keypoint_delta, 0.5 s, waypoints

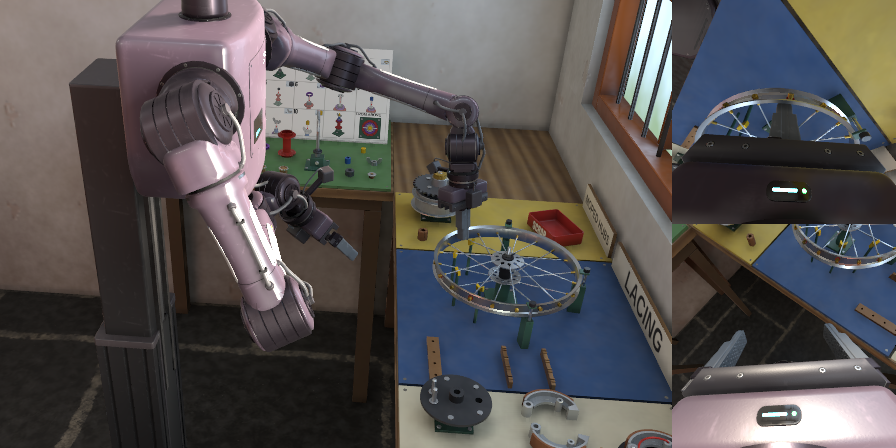R 22 781 1284, 51 75 41, 62 0 -78, 110. L 324 850 1449, 10 98 -14, 81 0 58, 0. Base. Camera 952, 2 50 87, 100 -4 0

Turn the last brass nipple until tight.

R501499500498502500498502500 L512501508502500499492500498 B500500500
